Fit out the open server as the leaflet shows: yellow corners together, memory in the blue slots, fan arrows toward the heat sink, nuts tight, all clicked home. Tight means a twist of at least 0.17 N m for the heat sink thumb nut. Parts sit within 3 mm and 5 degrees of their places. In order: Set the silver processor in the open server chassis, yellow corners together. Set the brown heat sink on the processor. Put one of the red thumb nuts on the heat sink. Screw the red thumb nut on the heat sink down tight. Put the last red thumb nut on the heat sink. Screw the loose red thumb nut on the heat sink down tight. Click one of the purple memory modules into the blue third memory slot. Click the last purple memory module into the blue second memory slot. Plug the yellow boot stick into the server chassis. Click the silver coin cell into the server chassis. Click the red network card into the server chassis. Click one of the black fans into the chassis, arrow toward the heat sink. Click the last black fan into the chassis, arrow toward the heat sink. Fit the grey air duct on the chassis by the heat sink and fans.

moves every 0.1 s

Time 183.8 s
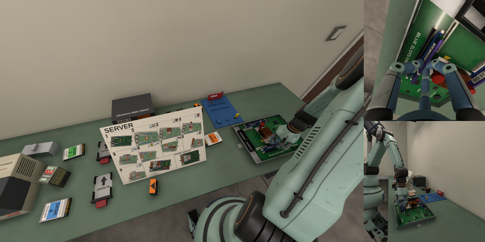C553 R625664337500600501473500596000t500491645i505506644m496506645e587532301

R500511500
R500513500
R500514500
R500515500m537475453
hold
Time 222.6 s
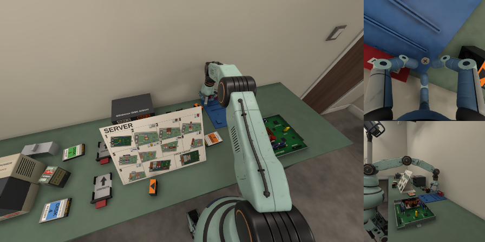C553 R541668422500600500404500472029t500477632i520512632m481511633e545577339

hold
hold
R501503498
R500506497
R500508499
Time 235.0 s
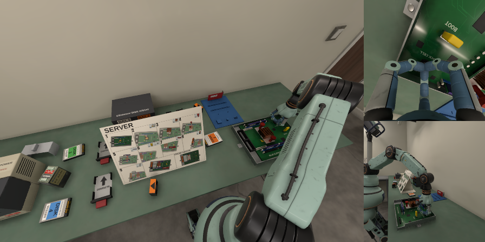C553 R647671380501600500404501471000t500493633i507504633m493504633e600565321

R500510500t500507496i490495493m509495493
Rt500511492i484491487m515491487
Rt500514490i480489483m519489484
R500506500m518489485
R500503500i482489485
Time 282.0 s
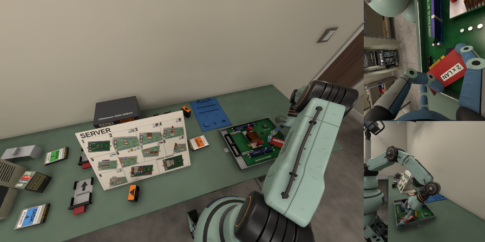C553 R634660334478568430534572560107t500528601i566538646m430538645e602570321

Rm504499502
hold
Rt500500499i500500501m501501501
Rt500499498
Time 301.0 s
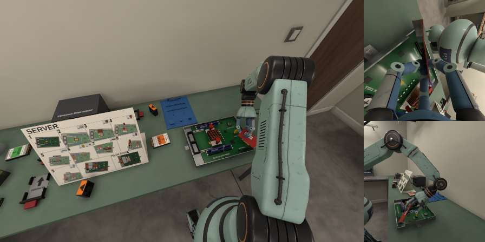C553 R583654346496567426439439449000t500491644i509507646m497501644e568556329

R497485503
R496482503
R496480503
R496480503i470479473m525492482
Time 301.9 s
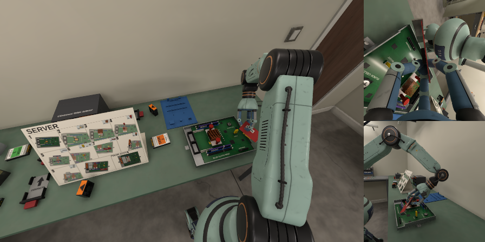C553 R581643348496567426439439449000t500491644i509507646m497501644e565550326

hold
B504505500
B509513499
B515521499
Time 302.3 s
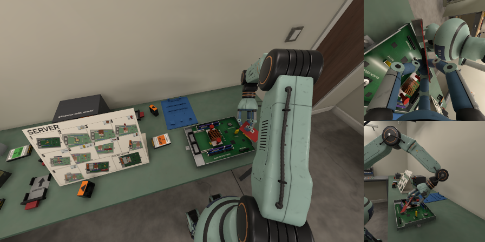C553 R580643348496567426439439449000t500491644i509507646m497501644e564550326

B520527498
Rm525495483 B521528498
B520526498
B516521499
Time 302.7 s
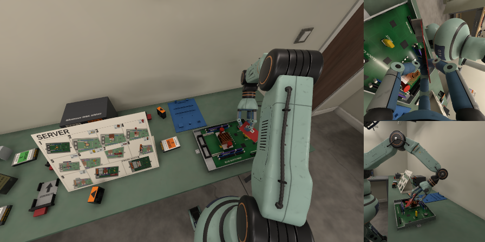C553 R581643348496567426439439449000t500491644i509507646m497502644e566550326

B510513499
hold
Rm524496484
hold
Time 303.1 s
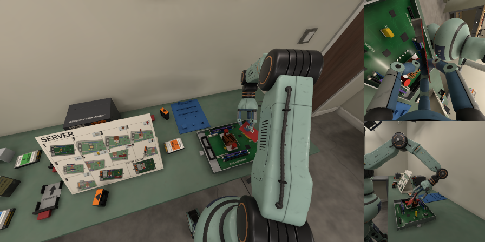C553 R581643348496567426439439449000t500491644i509507646m497502644e565550326

hold
hold
hold
Ri470477471m524497484
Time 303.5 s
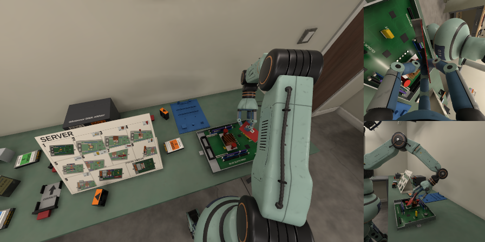C553 R581643348496567426439439449000t500491644i509507646m497502644e566550326

hold
hold
R490497507504497497500
R478494515508494494500
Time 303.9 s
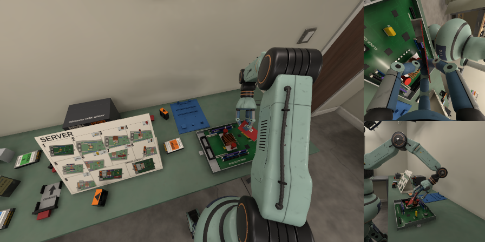C553 R579642349498568427439441447000t500491644i509507646m497502644e564549326

R467492523513491491500i470477470m524498485
R460492528516490489500
R456493531518489488500
R456495531517488488500
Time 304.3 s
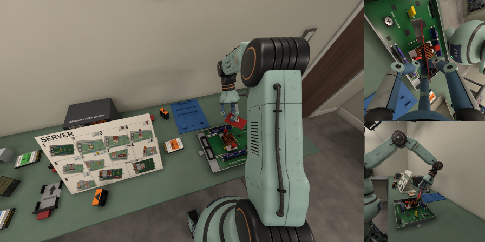C553 R564640361519581445441465427000t500491644i509507646m497502644e550542322

R456498530517488488500
R456501531518488487500m524499486
R456502530518488488500
R456504530518488489500
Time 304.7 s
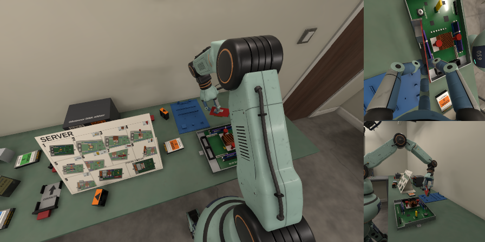C553 R543640376545586476454499411000t500492644i509507646m497502645e535541319

R458506530518488489500
R458509530518488490500
R462512527514491493500
R466515525509494496500i469476469
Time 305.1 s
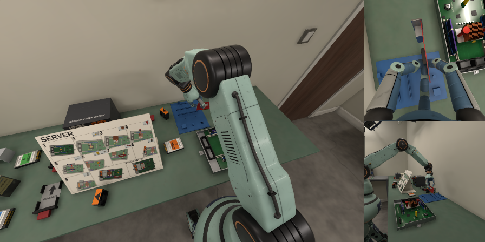C553 R526644389557582503469525408000t500492644i509507646m497502645e522546319

R470519524506497498500
R471521522504498498500
R472524521503498498500
R476526518503498499500
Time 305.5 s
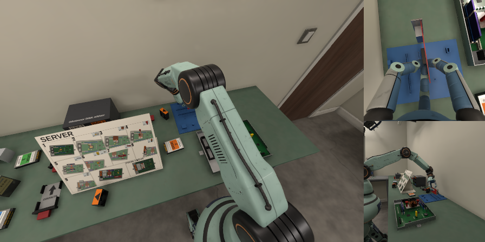C553 R513654398559580509473531409000t500492644i509507646m497502645e513560325

R484526512
R493523506
R499515502
R500505500
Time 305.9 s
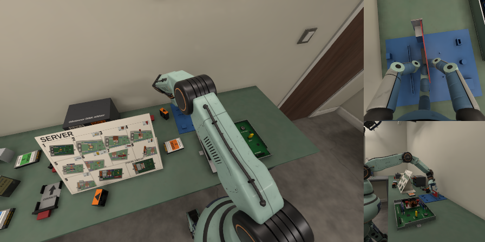C553 R510661401559580510473531409000t500492644i509507646m497502645e510570328

hold
hold
R501502501501501500500
R501505502i469476468m523499486
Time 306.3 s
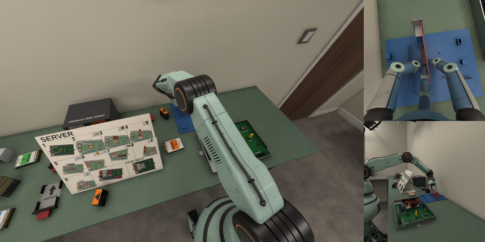C553 R510662401559580511473532409000t500492644i509507646m497502645e510570328

R501507502501501500500
R500506502501501500500
R500504501
hold
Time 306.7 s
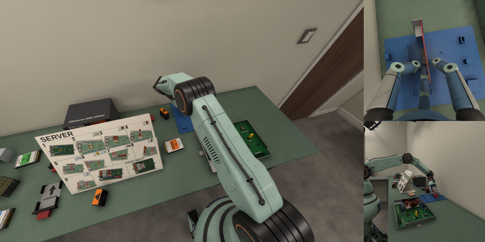C553 R510664402559580511472533410000t500492644i509507646m497502645e510572328

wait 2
R500500500
R500501500
R500502500
Ri469476466
R500501500
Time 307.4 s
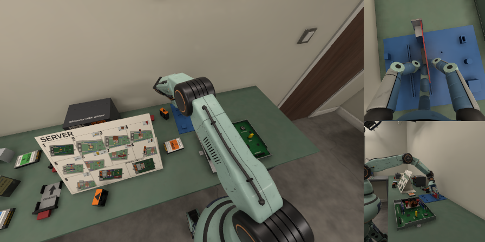C553 R510665402559580511472533410000t500492644i509507646m497502645e510572328

R500502500
R500502500
R500501500
R500501500
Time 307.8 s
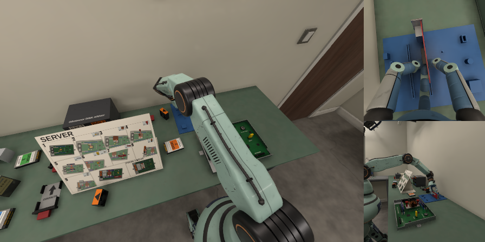C553 R510666402559580511472533410000t500492644i509507646m497502645e510573329

R500502500
hold
hold
R500501500
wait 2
Rt500510494i482486486m510498494
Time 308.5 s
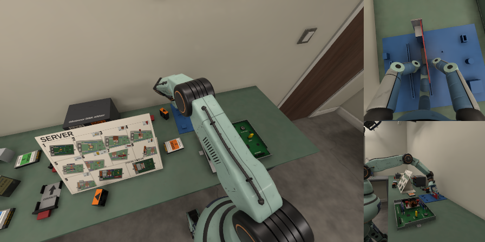C553 R510666402559580511472533410000t500491644i509507646m497502644e510573329

Rt500501500i499500500m501500500
Rt500498500i502501500m498501500
Rt500496500i503502500m497503500
Rt500489500i508504499m486509501
